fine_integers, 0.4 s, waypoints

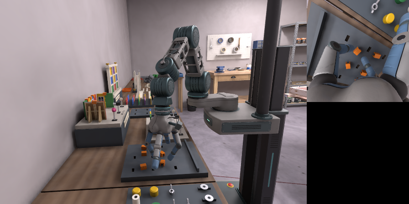R 426 394 40, 3 16 -99, 98 -20 0, 36, tips 0 -28 157, 124 0 138, 0 28 158, -124 0 138. Base. Camera 421 988 402, 5 -97 -24, -100 -4 -5
42637,39405,4048,-23493,-19169,-1876,3621,0,-2765,15741,12390,0,13796,0,2756,15761,-12382,0,13794,0,0,0

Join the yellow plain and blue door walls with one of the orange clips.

42710,39567,3351,-23451,-19161,-1988,3631,0,-2798,15734,12315,0,13853,0,2761,15768,-12370,0,13805,0,0,-2
